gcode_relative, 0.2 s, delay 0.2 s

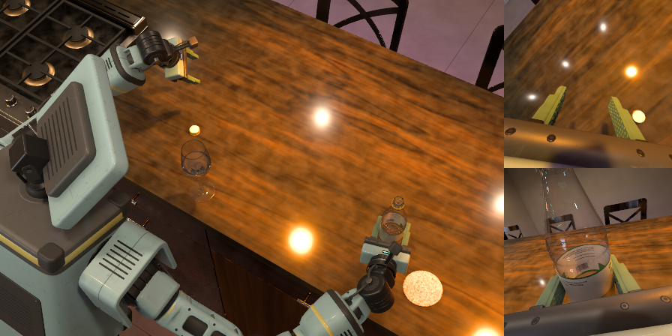R 537 -637 1069, 95 27 -16, 27 -96 0, 59. L 684 89 1088, 55 -14 -83, -73 -56 -39, 66. Camera -327 -913 2600, 44 36 -82, 56 -83 -6

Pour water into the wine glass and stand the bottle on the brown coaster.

T1 G91 G1 X-7.2 Y-38.4 Z-9.4 A0.1 B-0.1 C-5.9 S53.3
